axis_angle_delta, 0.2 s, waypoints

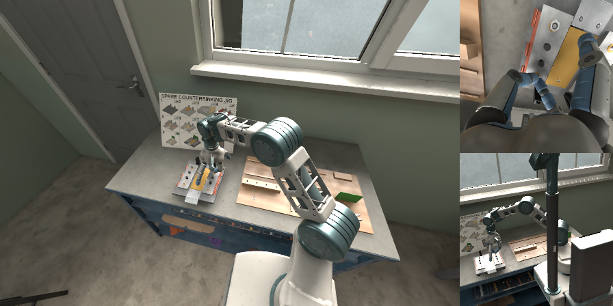R 475 370 68, 0 0 -100, 48 88 0, 0, tips 0 -7 156, 102 0 153, 0 7 157, -102 0 154. Base. Camera 17 182 727, 65 16 -74, 24 -97 0

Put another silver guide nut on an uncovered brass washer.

position: 0.0 0.0 0.0; gripper: 0.5; thumb: 0.0 -0.7 0.1; index: 1.8 0.0 -1.1; middle: 0.0 0.7 0.1; ring: -1.9 0.0 -1.3
base: 0.0 0.0 0.0
